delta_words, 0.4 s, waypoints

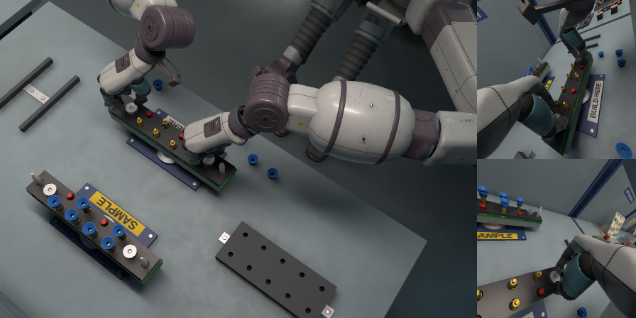R -238 956 621, 0 100 1, -99 0 -16, 8, tips 12 38 152, 24 76 154, 9 56 79. L -52 956 487, -1 100 -1, 99 1 15, 3, tips 33 -42 152, 24 -76 154, 9 -56 79. Base. Camera 1058, 2 89 45, 100 -2 0

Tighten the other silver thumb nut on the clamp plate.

R right 2 up 1 near 5 cw 1 open 2t500499500i500501500m500500500 L right 1 down 1 near 6 tipaway 0 open 18t489514501i498489501m500502514 B500500501
